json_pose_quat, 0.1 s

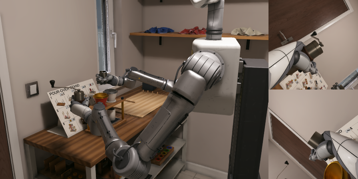R 722 -284 1192, 24 97 4, 95 -24 18, 0, tips 20 49 119, 22 47 95, 6 35 87, -10 32 84. L 688 -15 1166, 33 -92 21, -91 -37 -17, 0, tips 18 -41 121, 22 -46 100, 6 -33 91, -9 -28 80. Base. Camera 35 1105 1564, 30 -91 -27, -95 -31 -1
{"right": {"position": [0.722, -0.284, 1.192], "rotation": [0.390, -0.504, -0.478, -0.605], "gripper": 0.000, "thumb": [0.020, 0.049, 0.119], "index": [0.022, 0.047, 0.095], "middle": [0.006, 0.035, 0.087], "ring": [-0.010, 0.032, 0.084]}, "left": {"position": [0.688, -0.015, 1.166], "rotation": [0.389, 0.482, -0.404, 0.673], "gripper": 0.000, "thumb": [0.018, -0.041, 0.121], "index": [0.022, -0.046, 0.100], "middle": [0.006, -0.033, 0.091], "ring": [-0.009, -0.028, 0.080]}, "base": [0.000, 0.000, 0.000]}

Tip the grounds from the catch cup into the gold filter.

{"right": {"rotation": [0.390, -0.504, -0.478, -0.604], "thumb": [0.028, 0.086, 0.098], "index": [0.022, 0.046, 0.059], "middle": [0.007, 0.047, 0.056], "ring": [-0.011, 0.045, 0.052]}, "left": {"position": [0.688, -0.015, 1.167], "rotation": [0.389, 0.483, -0.405, 0.672], "thumb": [0.027, -0.085, 0.099], "index": [0.022, -0.048, 0.057], "middle": [0.005, -0.044, 0.057], "ring": [-0.009, -0.045, 0.051]}}
